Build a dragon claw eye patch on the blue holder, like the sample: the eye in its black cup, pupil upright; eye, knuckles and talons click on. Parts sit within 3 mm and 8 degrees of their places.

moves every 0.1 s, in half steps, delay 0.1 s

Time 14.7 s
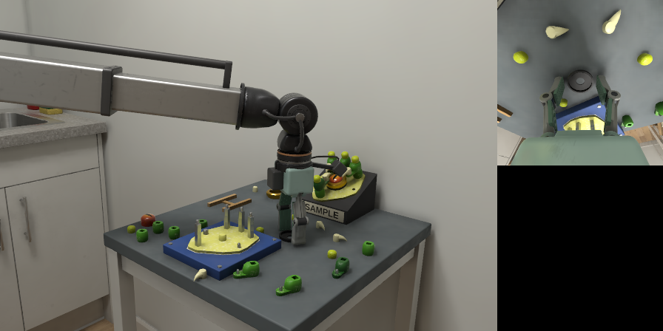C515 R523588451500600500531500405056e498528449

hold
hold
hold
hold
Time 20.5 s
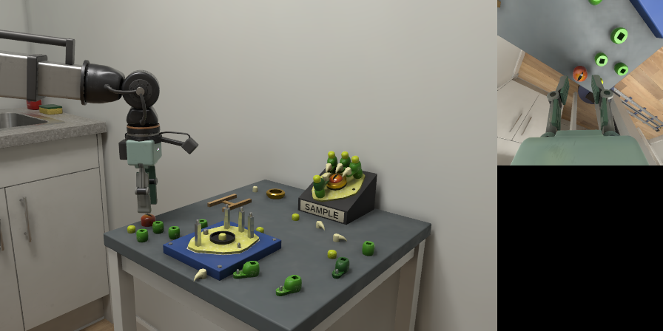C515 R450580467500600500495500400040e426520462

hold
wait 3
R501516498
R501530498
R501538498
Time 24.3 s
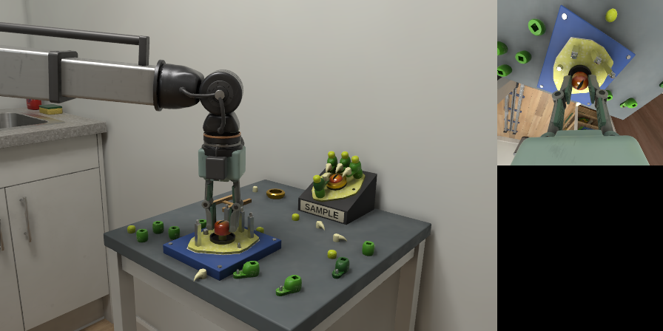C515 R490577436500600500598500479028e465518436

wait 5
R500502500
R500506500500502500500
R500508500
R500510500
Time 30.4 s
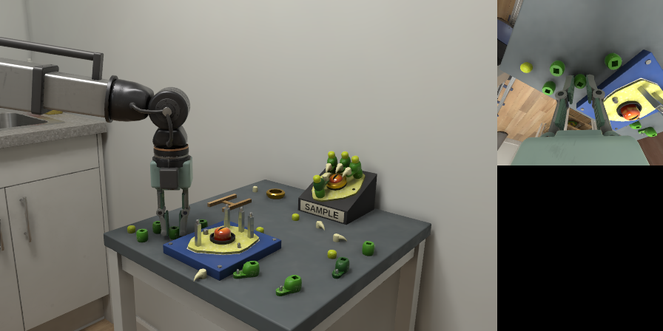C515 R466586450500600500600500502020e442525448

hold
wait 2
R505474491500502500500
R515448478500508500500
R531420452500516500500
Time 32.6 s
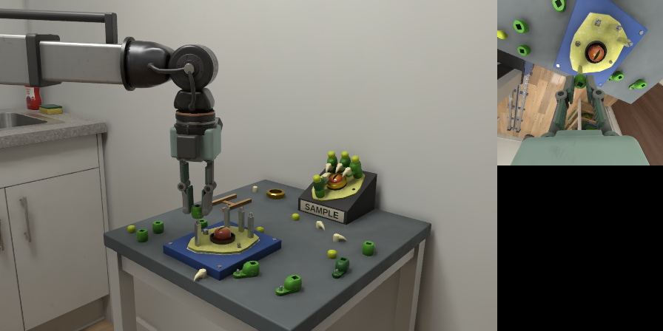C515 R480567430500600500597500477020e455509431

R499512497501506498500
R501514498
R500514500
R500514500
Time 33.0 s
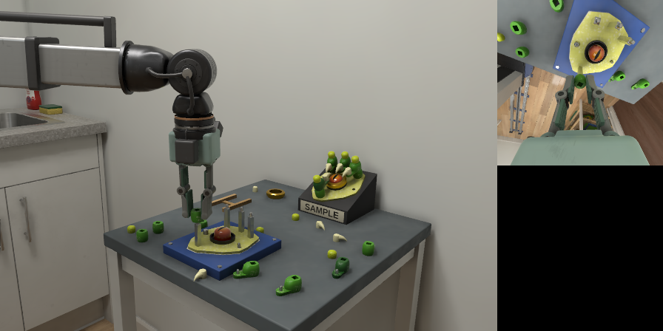C515 R480569429501600500597499475020e454511431

R500512500
R500512500
R500514500
R500514500
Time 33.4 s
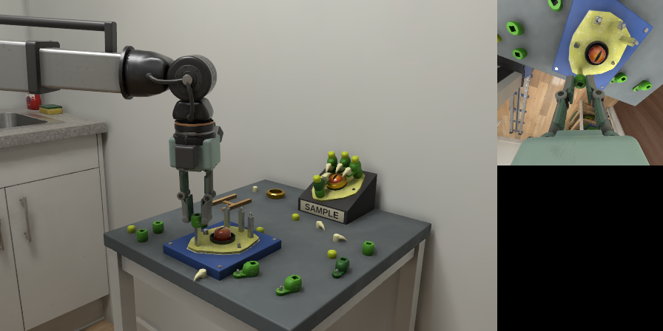C515 R480571429501600500597499474020e454513431

R500514500
R500514500
R500514500
R500514500
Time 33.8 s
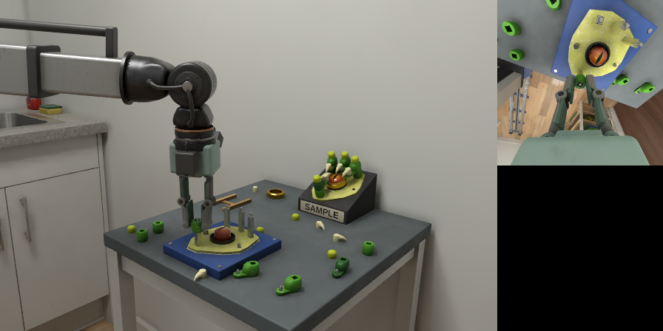C515 R480574429501600500597499474020e454515431

R500514500
R500514500
R500514500
R500514500
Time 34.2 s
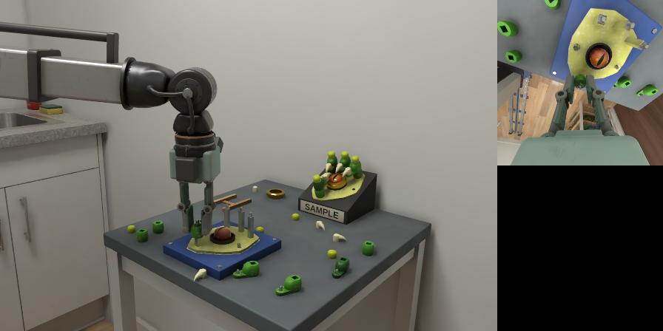C515 R480576429501600500597499474020e454517431

R500514500
R500514500
R500514500
R500514500
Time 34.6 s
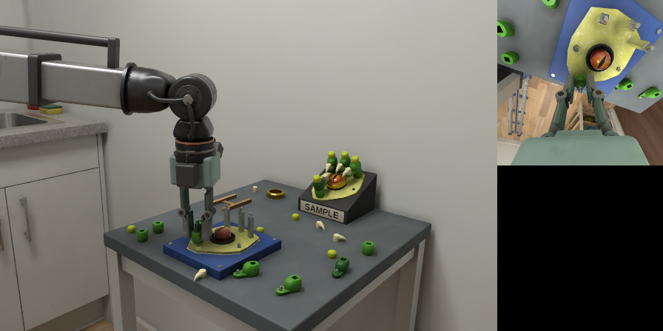C515 R480579429501600500597499474020e454519431

R500512500
hold
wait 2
R500502500500500500510
R500502500500500500506
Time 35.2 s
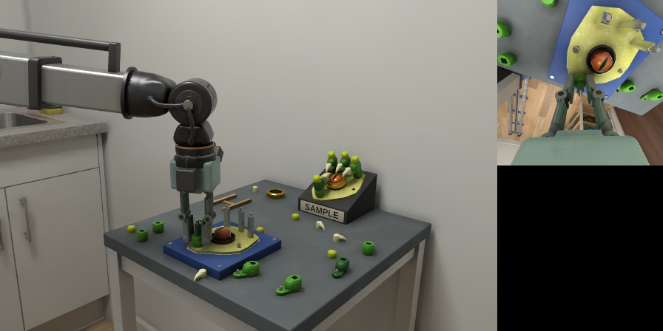C515 R480580429501600500597499475020e454520431

hold
hold
hold
hold
R500484500
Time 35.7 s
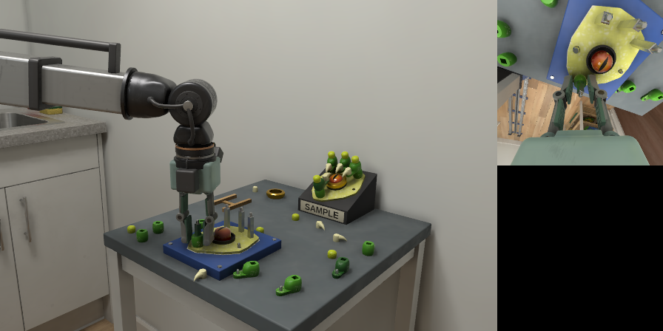C515 R480580429501600500597499475026e454521431

R500458500499500502500
R495424507499504502500
R484396519499514502500
R465404540499530502503
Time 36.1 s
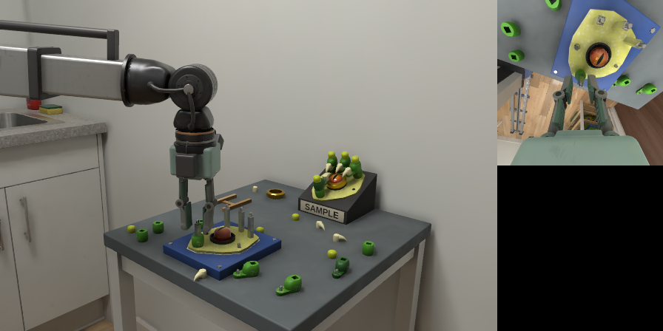C515 R479570430500600500596500472026e454511432

R444448566500548500500
R428500586500562500505
R420540595500568500500
R424558591500566500500
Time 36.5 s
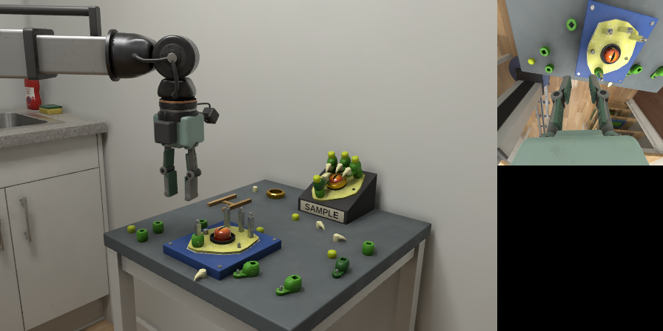C515 R468565443500600500582500443031e443508443

R432568581500560500500
R448566563502548501500
R464560542502532501500
R482544523502518501500
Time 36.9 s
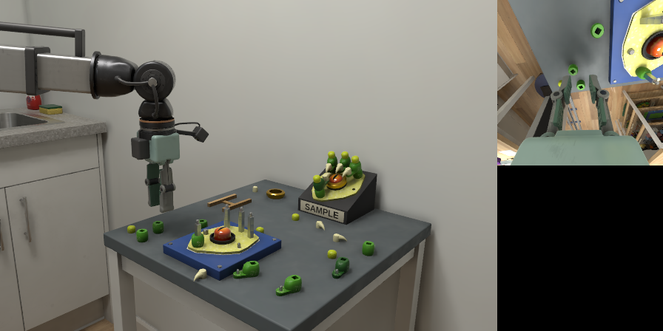C515 R458577455500600500561500421031e433517453

hold
hold
R500502500
hold
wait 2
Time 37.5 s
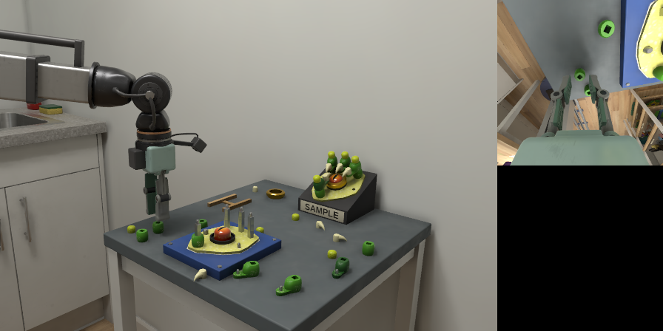C515 R457580456500600500558500419031e433520454

hold
R500514500
R498526499500498500500
R498534499
R500532500
R500520500
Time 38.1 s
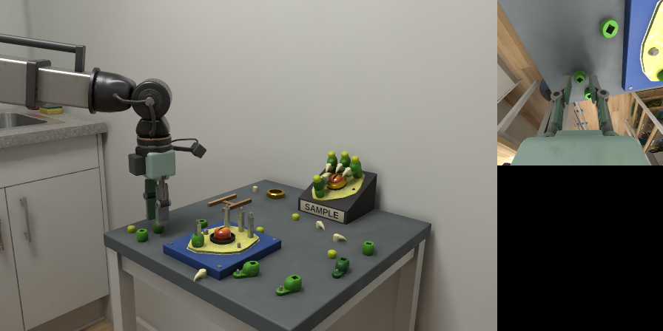C515 R457584456500600500559500419031e433524454

hold
hold
hold
R500500500500500500479
hold
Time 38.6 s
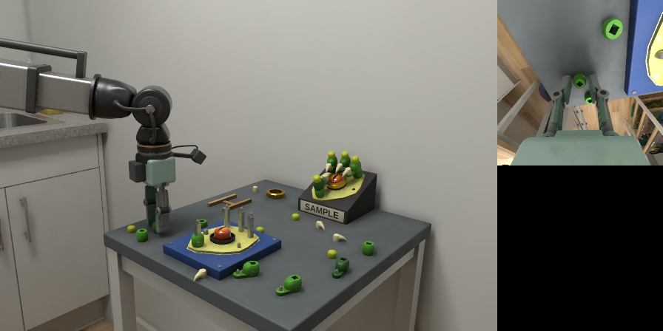C515 R457586456500600500559500419031e433525454

hold
hold
hold
hold
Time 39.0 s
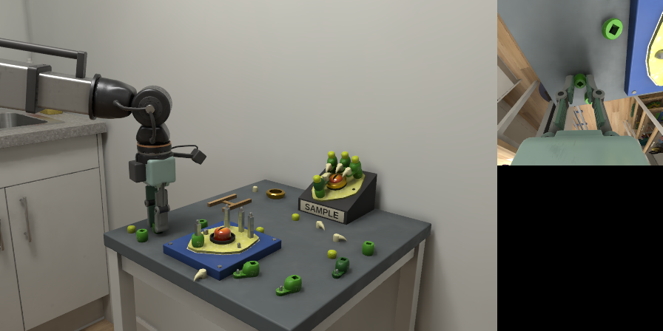C515 R457586456500600500559500419020e433525454

hold
hold
R519474496500506500500
R544446491500514500500
R585422481500526500500
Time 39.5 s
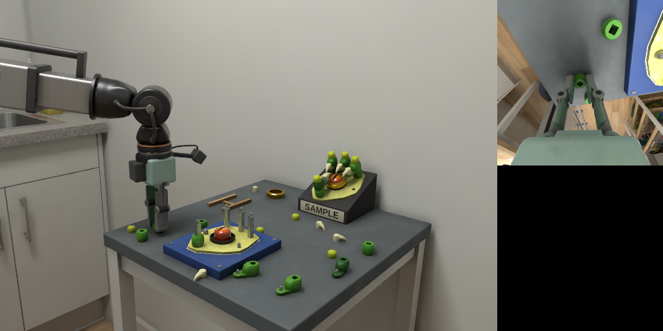C515 R459584456500600500558500418020e435522453

R618416473500536500500
R637420467500542500500
R636432469500542500500
R611460474500534500500
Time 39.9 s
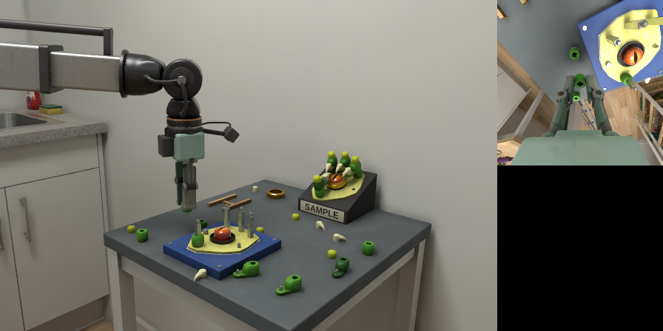C515 R478570451500600500539500408020e456510449

R578486481498524499500
R543504489498514499500
R519504496
hold
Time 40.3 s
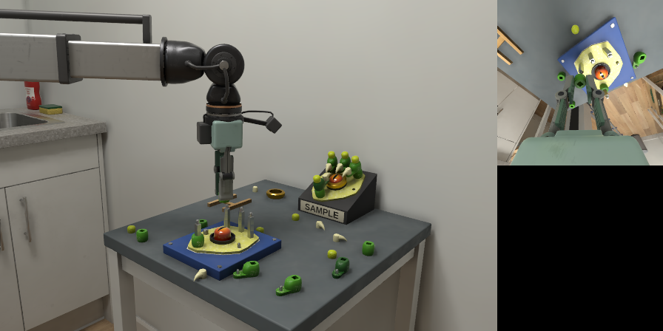C515 R491567448500600500526500403020e467509447

hold
hold
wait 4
R500504500502498501500
R501508498502496501500
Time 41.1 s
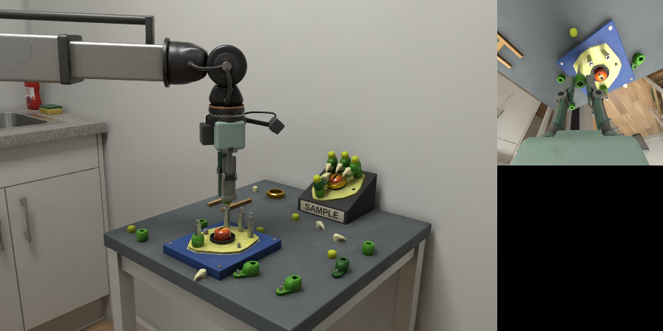C515 R491567448500600500526500403020e467509447

R501512498502494501500
R501512498
R500512500
R500514500
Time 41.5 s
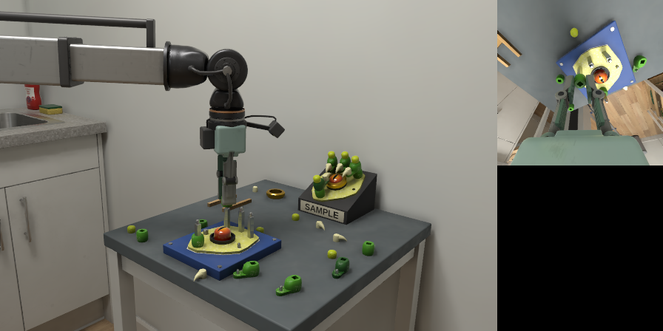C515 R492569448499600501529501404020e467511447

R500514500
R500514500
R500514500
R500514500
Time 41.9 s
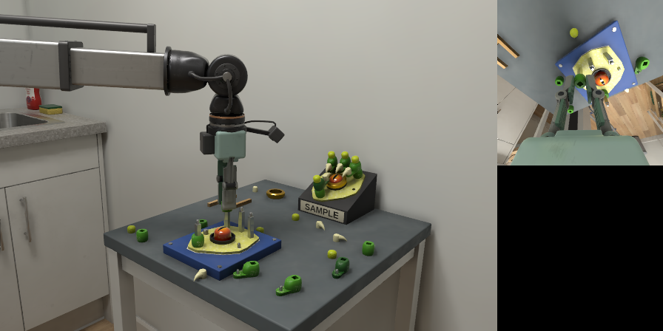C515 R492571448499600501529501404020e467513447

R500514500
R500514500
R500514500
R500514500
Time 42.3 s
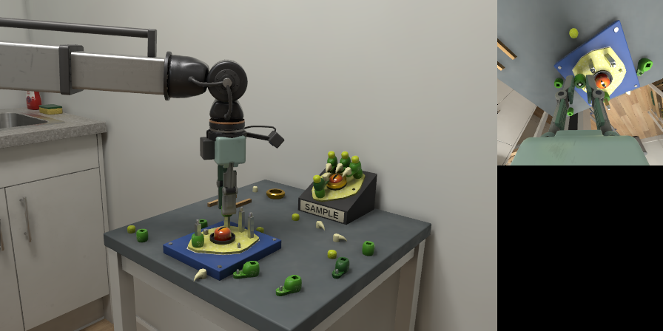C515 R492574448499600501529501404020e467515447

R500514500
R500512500
R500512500
R500512500
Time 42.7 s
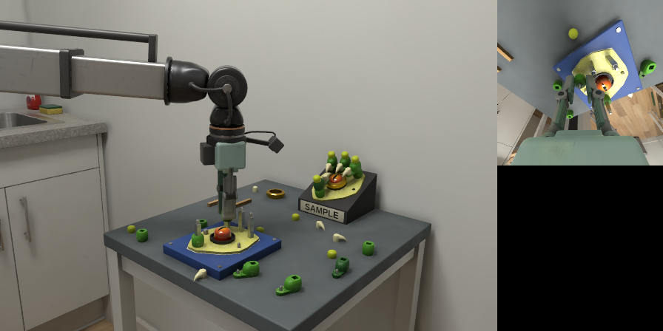C515 R492576448499600501529501404020e467517447

R500514500
R500514500
R500514500
R500514500
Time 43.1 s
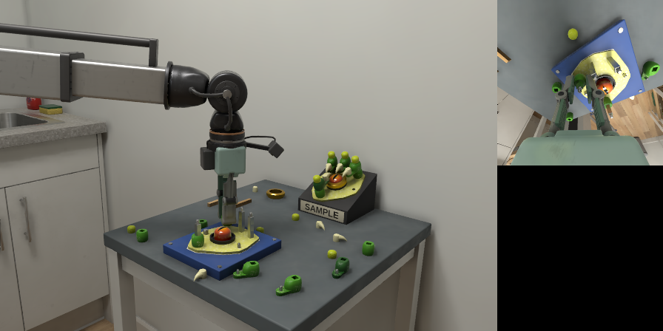C515 R492579448499600501529501404020e467519447

R500512500
hold
hold
hold
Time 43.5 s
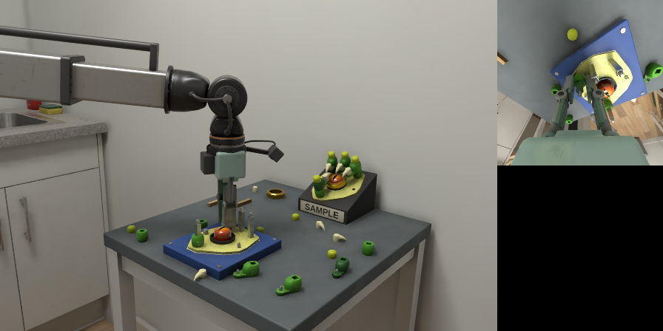C515 R492580448499600501529501404020e467521447

R500500500500500500510
R500500500499500502506
hold
hold
R500496500
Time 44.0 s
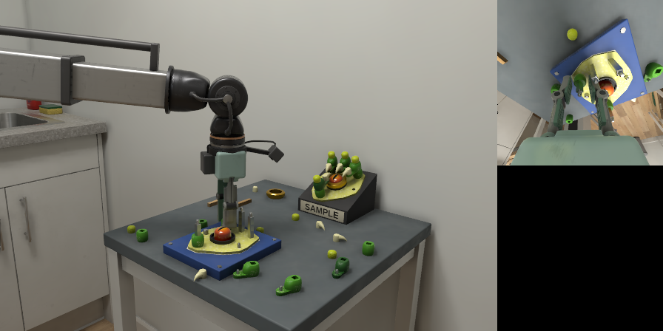C515 R492580448499600500529501404026e467521447

R500474500499500497500
R499448502499504497500
R493424508499520497500
R483418515500540500503
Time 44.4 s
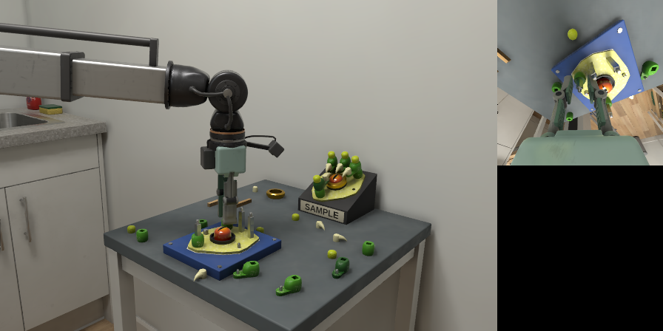C515 R492575448500600500527500404026e466514448

R472448523500562500500
R463486529500578500505
R459522533500588500500
R459538533500590500500
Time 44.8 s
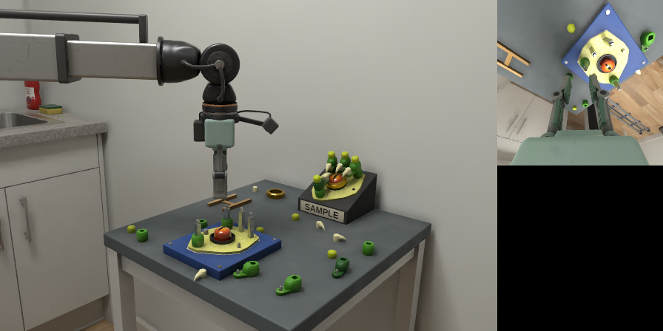C515 R487567452500600500490500400031e461510452

R462546532500584500500
R466548527500574500500
R475548520500556500500
R484544513502538501500
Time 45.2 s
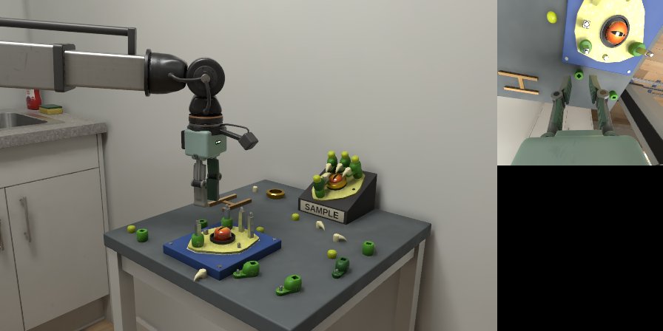C515 R480575458500600500445500416031e455517456

R493530508502520501500
hold
R497504501500502500500
hold
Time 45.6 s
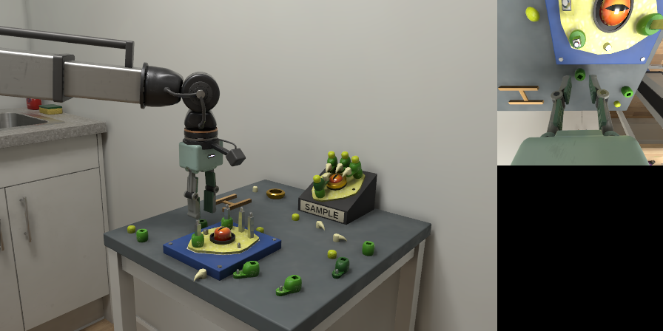C515 R479580459500600500435500424031e454520456

R500500500
hold
hold
R500512500500506500500
R498526499500512500500
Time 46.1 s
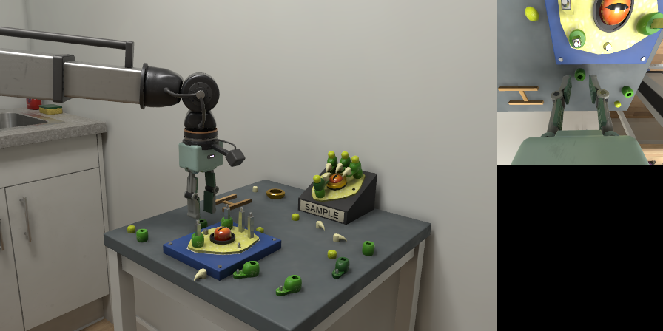C515 R479580459500600500435500424031e454520456

R498534499
R500532500
R500522500
hold
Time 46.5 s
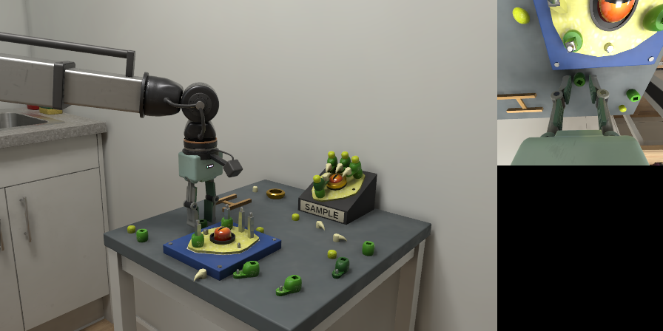C515 R479585459500600500431500427031e454525456

hold
hold
R500500500500502500479
hold
hold
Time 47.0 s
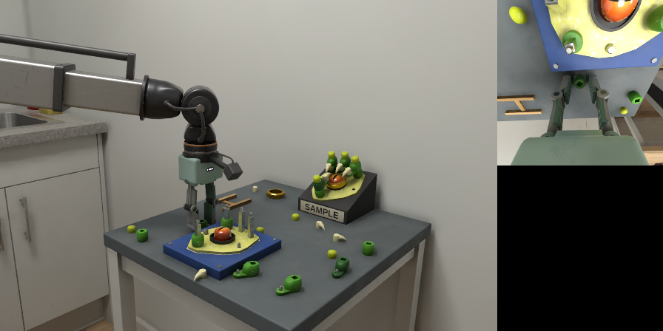C515 R479586459500600500431500428026e454525456

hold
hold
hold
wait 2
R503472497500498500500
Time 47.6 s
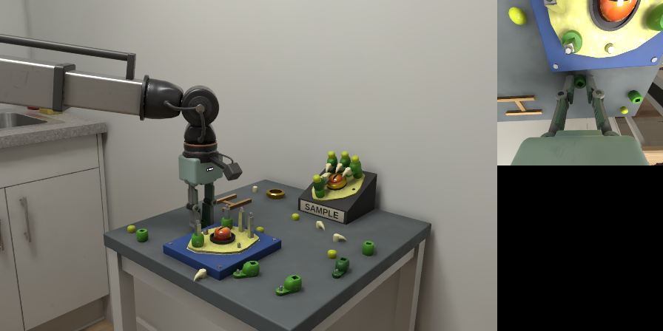C515 R479586459500600500431500428020e454525456

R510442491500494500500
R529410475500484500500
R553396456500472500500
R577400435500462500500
